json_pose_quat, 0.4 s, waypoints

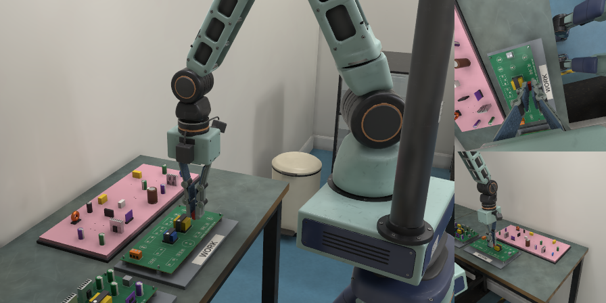R 362 111 69, 1 0 -100, -99 -15 -1, 8. Base. Camera -236 931 630, 49 -78 -39, -85 -53 0
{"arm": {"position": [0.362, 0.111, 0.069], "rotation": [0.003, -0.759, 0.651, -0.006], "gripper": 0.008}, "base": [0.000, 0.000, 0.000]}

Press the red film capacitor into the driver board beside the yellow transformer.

{"arm": {"position": [0.355, 0.116, 0.046], "rotation": [0.002, -0.759, 0.652, -0.002], "gripper": 0.000}}
